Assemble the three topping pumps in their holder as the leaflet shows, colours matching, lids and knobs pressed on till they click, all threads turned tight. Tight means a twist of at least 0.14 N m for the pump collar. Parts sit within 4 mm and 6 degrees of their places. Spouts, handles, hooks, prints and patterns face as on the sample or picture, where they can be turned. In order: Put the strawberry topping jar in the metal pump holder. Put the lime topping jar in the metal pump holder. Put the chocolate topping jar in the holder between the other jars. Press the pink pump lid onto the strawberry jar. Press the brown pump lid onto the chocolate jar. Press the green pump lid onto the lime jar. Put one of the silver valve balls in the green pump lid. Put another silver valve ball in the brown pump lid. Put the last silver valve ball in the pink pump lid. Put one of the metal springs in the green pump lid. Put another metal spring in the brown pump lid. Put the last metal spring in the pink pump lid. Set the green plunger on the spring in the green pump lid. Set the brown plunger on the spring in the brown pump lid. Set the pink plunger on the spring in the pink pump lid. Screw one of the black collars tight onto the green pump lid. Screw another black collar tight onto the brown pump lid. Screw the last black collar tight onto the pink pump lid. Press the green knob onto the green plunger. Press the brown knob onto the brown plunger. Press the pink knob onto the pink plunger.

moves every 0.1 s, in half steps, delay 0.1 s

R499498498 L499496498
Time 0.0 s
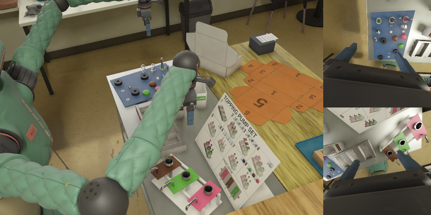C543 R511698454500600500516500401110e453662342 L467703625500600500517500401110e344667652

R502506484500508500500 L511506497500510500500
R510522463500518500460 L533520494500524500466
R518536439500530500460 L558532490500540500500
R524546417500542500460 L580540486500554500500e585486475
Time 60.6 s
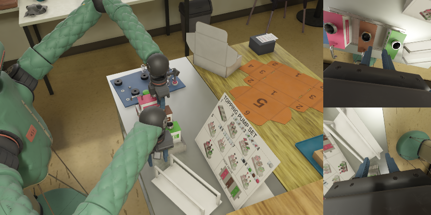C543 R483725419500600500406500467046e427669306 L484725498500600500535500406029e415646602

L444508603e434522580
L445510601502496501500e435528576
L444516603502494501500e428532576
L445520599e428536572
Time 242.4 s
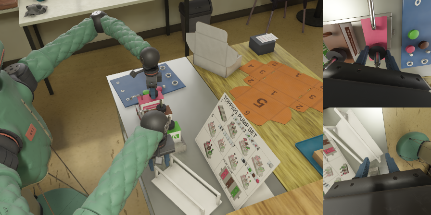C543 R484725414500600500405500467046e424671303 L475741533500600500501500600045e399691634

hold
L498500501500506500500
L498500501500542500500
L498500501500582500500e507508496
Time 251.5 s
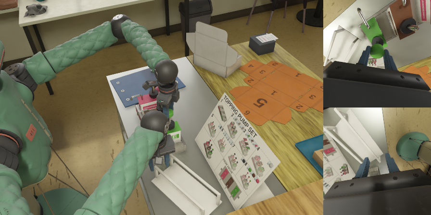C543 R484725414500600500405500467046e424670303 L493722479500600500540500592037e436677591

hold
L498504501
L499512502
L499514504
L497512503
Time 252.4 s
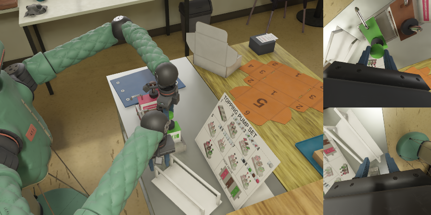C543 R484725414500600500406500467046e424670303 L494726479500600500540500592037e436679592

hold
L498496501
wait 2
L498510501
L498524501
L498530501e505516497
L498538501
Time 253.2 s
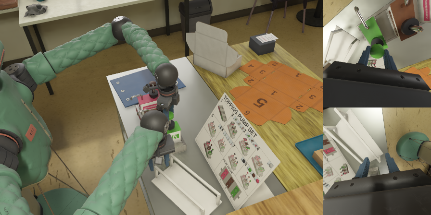C543 R484725414500600500405500467046e424670303 L494726479501600500540499592037e436680592

L498542501
hold
hold
hold
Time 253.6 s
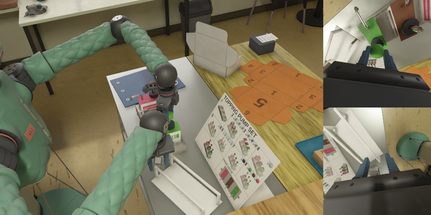C543 R484725414500600500406500467046e424670303 L493726479501600501540499592037e436679592

L498524501
L498508501
L496492501
L495476503
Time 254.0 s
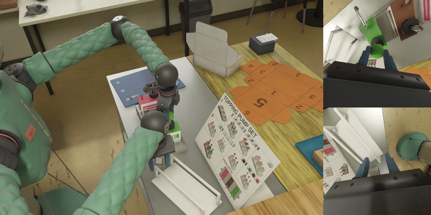C543 R484725414500600500405500467046e424671303 L494726479500600500540500592037e436679591

L493468502
L494470500
L494482500
hold
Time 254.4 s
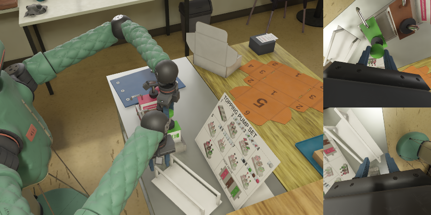C543 R484725414500600500405500467046e424670303 L494722479500600500540500592037e436678591

hold
hold
hold
L498502501
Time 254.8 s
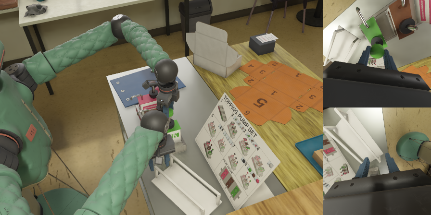C543 R484725414500600500405500467046e424670303 L494722479500600500540500592037e436677591

L498510501
L498518501e505512495
L498520501500500500513
L498514501
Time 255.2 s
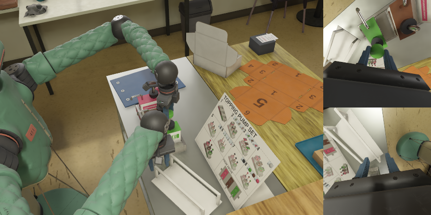C543 R484725414500600500405500467046e424670303 L494724479500600500540500592037e436678592

hold
hold
L497492503
L496470507
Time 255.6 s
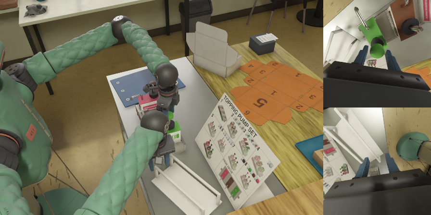C543 R484725414500600500405500467046e424670303 L494726479500600500540500592050e436679592

L494446515
L489432541500498500500e482476520
L482430568500496500504e469476539
L479448590500496500500e458488557
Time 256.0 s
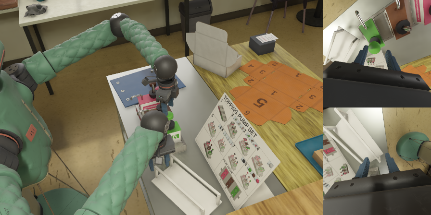C543 R484725414500600500406500467046e424670303 L493717484500600501539499592050e433675595

L475468603500496500500e451502568
L476490607500496500500e445514575
L477502606500496500500e447520569
L475512605500496500500e446526566
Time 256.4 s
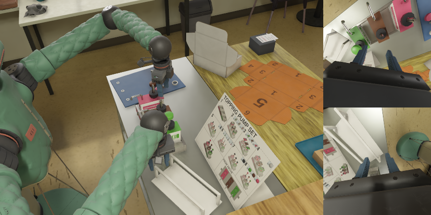C543 R484725414500600500406500467046e424670303 L488710504501600500536500593054e422673610

L475518605500494500500e442526565
L475524603500494500500e440530563
L475528603e439532559
L478532602502496501500e440534555
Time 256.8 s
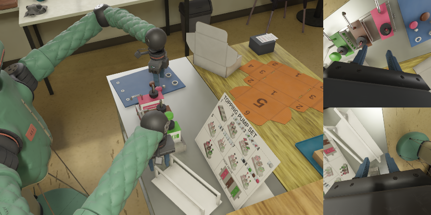C543 R484725414500600500405500467046e424670302 L483714526501600500533500594054e407678626

L478536602502494501500e439532550
L477540597500496500500e438536548
L476546599499496502500e437538545
L477548595500496500500e440534538
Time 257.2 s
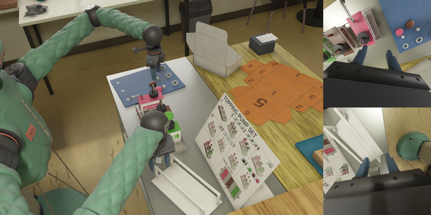C543 R484725414500600500406500467046e424671303 L479722548501600500530499595054e392685638

L479552596500494500500e436536539
L478556591e440534534
L479558588500496500500e445532527
L480566584500496500500e446532525
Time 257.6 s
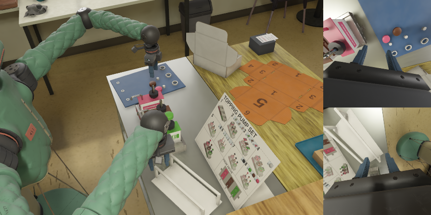C543 R484725414500600500405500467046e424670302 L475734568500600500527500596054e377691647

L482570578500496500500
L484578568
L487580557502498499500
L491570535
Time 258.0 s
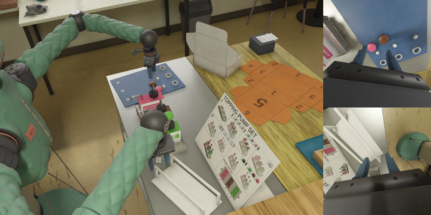C543 R484725414500600500405500467046e424671303 L471750585500600500524501597054e364698653

L494554517500498500500
L497526503
hold
hold
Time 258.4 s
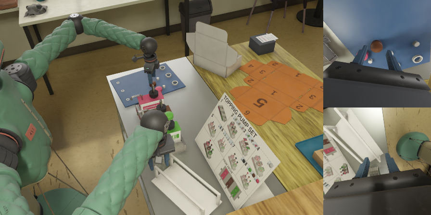C543 R484725414500600500405500467046e424671303 L470762590500600500523500597054e360702654

hold
L498496499
hold
hold
L499496498
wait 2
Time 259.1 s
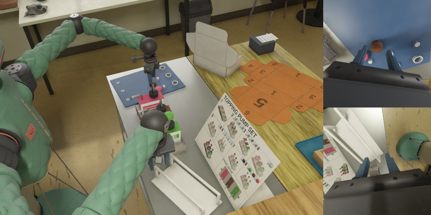C543 R484725414500600500406500467046e424671303 L470762590500600500523500597054e360702654

hold
L499516498e514502495
L501532498e516506494
L501536498e514510495
L498530499
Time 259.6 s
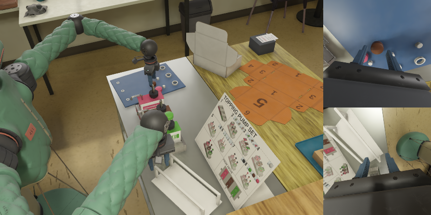C543 R484725414500600500405500467046e424670303 L470765590500600500523500597054e361703654

L498516499
hold
hold
L497496497500500500474
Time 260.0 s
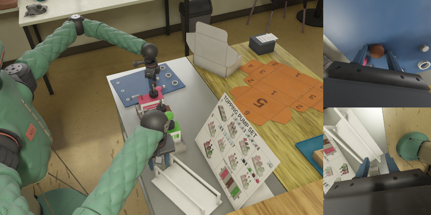C543 R484725414500600500406500467046e424671303 L470770590500600500523500597054e361704654

hold
hold
hold
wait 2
L499472498
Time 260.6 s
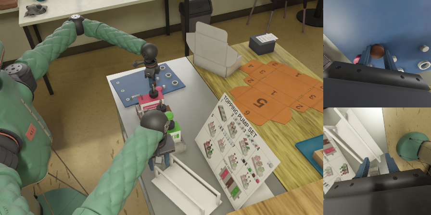C543 R484725414500600500405500467046e424671303 L470770590500600500523500597038e361704654

L500444492
L502420476
L507410458e538474487
L509410442e550470482
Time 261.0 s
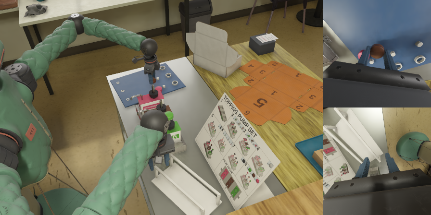C543 R484725414500600500405500467046e424671303 L470760588500600500523500597038e362702653

L511414433e557466478
L511422426
L512426422
L511432416
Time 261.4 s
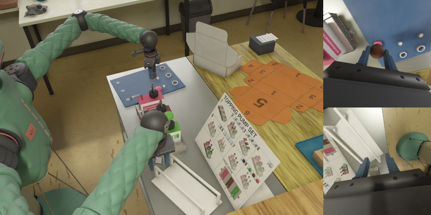C543 R484725414500600500405500467046e424671303 L473743574500600500523500597038e371695650

L512438414
L515440411e575466458
L514442407
L514446407
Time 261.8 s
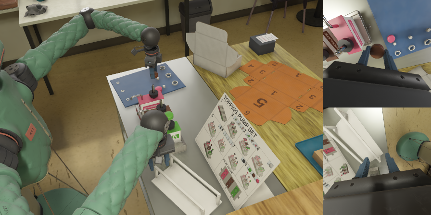C543 R484725414500600500406500467046e424671303 L476729556500600500523500597038e385688643

L514452407
L514458405e577474442
L515462403e576472437
L516468399e578476431
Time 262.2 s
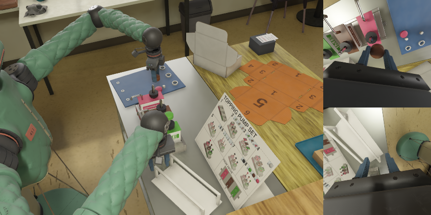C543 R484725414500600500406500467046e424671303 L479719536500600500523500597038e400682632

L515480401e573484432
L514498407e569494433
L511514416e561504439
L507530442
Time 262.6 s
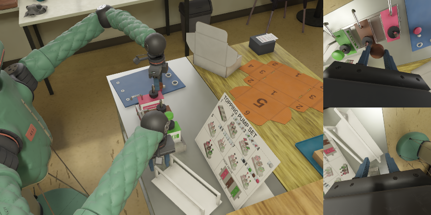C543 R484725414500600500406500467046e424671303 L483716514500600500523500597038e414677619

L503534474
L498522493
hold
hold
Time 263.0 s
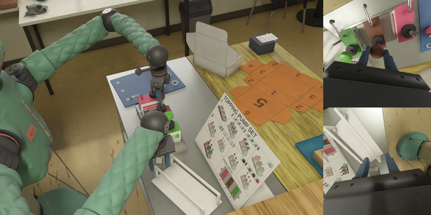C543 R484725414500600500406500467046e424671303 L485722506500600500523500597038e420679614

hold
L498506501
L497514503
L497516503
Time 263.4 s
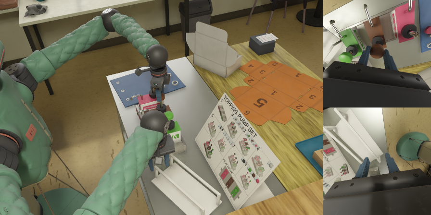C543 R484725414500600500405500467046e424671303 L485723506500600500523500597038e420680614

L497512503
L498506501
hold
hold
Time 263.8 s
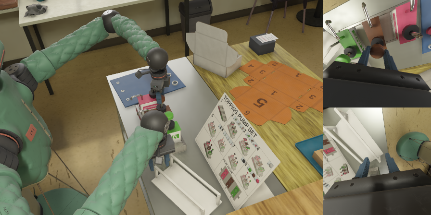C543 R484725414500600500405500467046e424671303 L485726506500600500523500597038e420681614

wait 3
L497498503
L497498505
hold
hold
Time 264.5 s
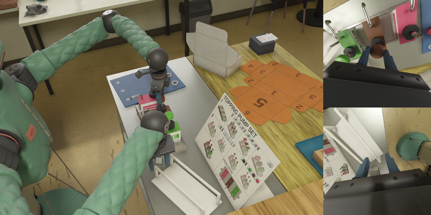C543 R484725414500600500405500467046e424671303 L485726506500600500523500597038e420681614

hold
L498510501
L498524501
L498532501e507516496
L498542501
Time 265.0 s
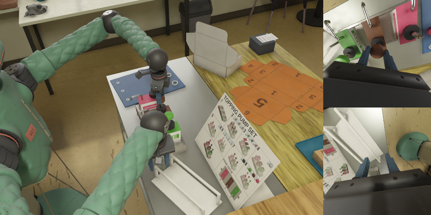C543 R484725414500600500405500467046e424671303 L485726506501600500523500597038e420682615

L498544501
hold
hold
hold
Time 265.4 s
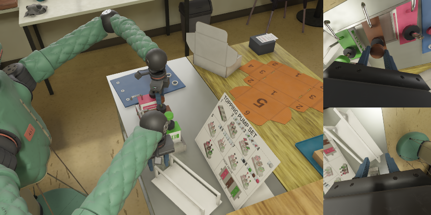C543 R484725414500600500406500467046e424671303 L484727506501600500523500597038e420682614

L497528503
L497510503
L498494501
L496478501
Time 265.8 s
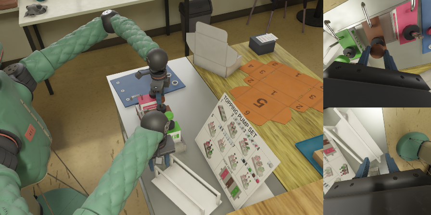C543 R484725414500600500405500467046e424671303 L485726506500600500523500597038e420682614

L494468500
L494468500
hold
L498492501
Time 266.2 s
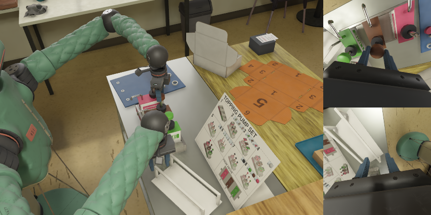C543 R484725414500600500405500467046e424671303 L484722506500600500523500597038e420680614

hold
hold
hold
L498502501e505502495
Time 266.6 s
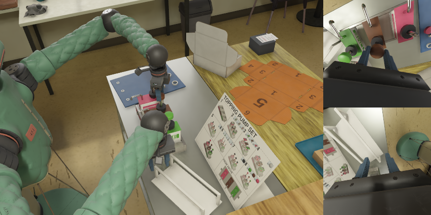C543 R484725414500600500405500467046e424671303 L484722506500600500523500597038e420680614

L498510501
L498516501
L498520501500500500513
L498514501
